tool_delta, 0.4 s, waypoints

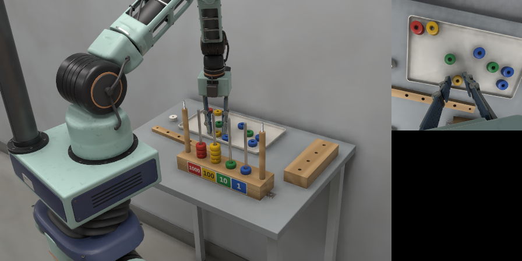R 17 749 1358, -1 100 0, 98 1 -22, 35. Base. Camera 781, -3 49 87, 100 7 0

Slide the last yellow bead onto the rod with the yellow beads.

R500500497500500501487 B500500500
